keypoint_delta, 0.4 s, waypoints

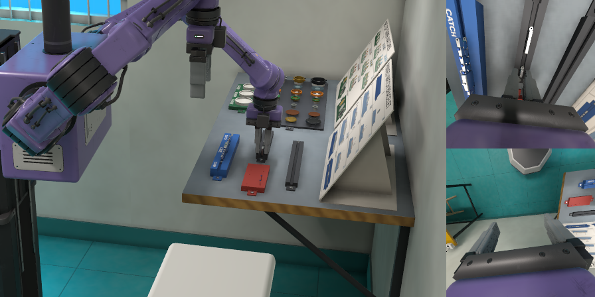R -28 476 1397, 0 100 0, 8 0 100, 94. L 139 836 1907, 0 100 0, 99 0 -16, 14. Base. Camera 868, 1 40 91, 100 -3 0

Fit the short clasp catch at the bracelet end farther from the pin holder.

R500500500 L500500500487500502514500498 B500500500
